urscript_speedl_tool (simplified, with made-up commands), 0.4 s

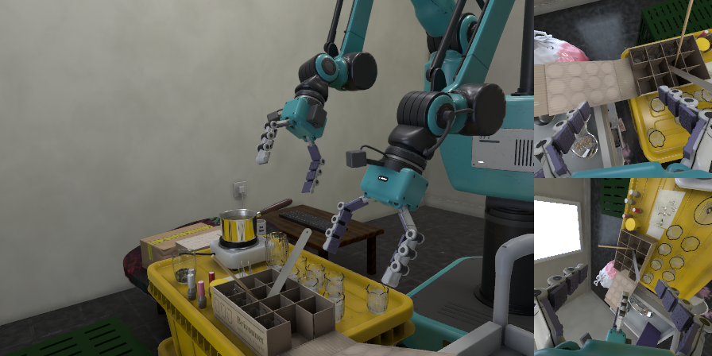R 27 160 791, -33 78 -53, 68 59 45, 116. L 122 261 598, -46 86 -20, -51 -7 86, 116. Camera 396, -1 19 98, 100 5 0

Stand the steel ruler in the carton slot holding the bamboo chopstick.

halt
